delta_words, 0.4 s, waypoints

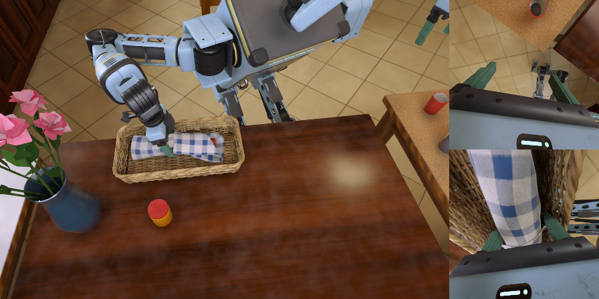R -183 715 517, 21 98 2, -10 0 99, 78. L 622 508 757, 0 100 0, -90 0 -44, 110. Base. Camera 760, -1 83 56, 100 2 0

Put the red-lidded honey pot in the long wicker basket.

R left 4 up 63 near 21 tipnear 2 ccw 7 tipleft 2 open 3 L right 0 B500500500
